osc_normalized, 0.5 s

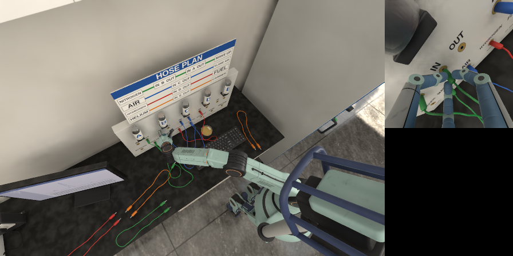R 680 420 167, 78 -12 -61, -62 -18 -76, 12, tips 0 -11 142, 14 7 144, -14 6 144. Base. Camera 164 519 1216, 39 -25 -89, -53 -85 1

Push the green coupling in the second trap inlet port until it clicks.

[-0.117, 0.007, 0.013, 0.000, 0.000, 0.000, 0.72, 0.000, -0.035, 0.018, 0.025, 0.019, 0.014, -0.025, 0.020, 0.014, 0.000, 0.000, 0.000]
